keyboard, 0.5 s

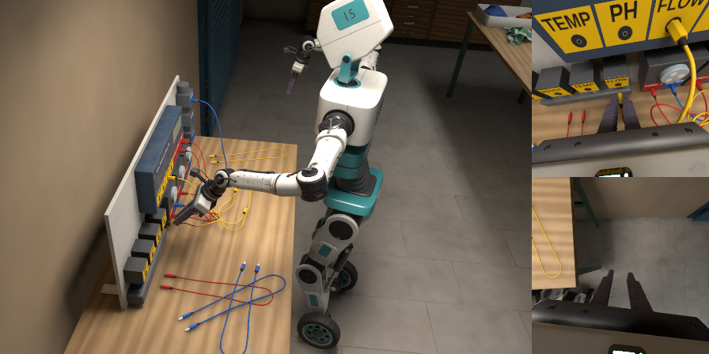R 179 1083 2198, -24 97 6, 26 0 97, 32. L -240 1141 1275, -64 77 5, 8 0 100, 12. Base. Camera 1274, 3 59 80, 100 -6 0

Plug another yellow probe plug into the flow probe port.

L> a17 x12
